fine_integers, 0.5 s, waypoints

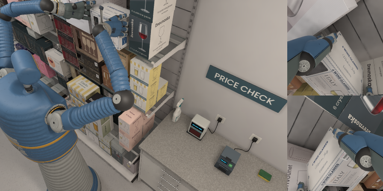R 626 -75 1055, 37 91 -18, 83 -41 -38, 50, tips 92 165 118, 47 233 149, 8 249 157, -31 235 150. L 624 13 1055, 39 -90 -18, -82 -43 38, 49, tips 92 -165 118, 47 -232 150, 8 -249 157, -31 -234 151. Camera -297 -1078 1735, 57 40 -72, 62 -78 6
62591,-7464,105459,-17482,-7216,-11090,4962,9191,16533,11833,4653,23262,14922,755,24908,15703,-3096,23498,15013,62386,1317,105473,17578,-7039,11244,4934,9189,-16523,11813,4668,-23222,14984,784,-24871,15749,-3096,-23405,15147

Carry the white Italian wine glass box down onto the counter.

62132,-6520,105587,-16945,-7522,-10733,3240,9279,16531,11834,4743,22507,15900,742,23783,17006,-3019,22641,16084,61967,307,105630,17006,-7355,10956,3223,9217,-16532,11883,4774,-22485,15860,790,-23751,17017,-2987,-22591,16093
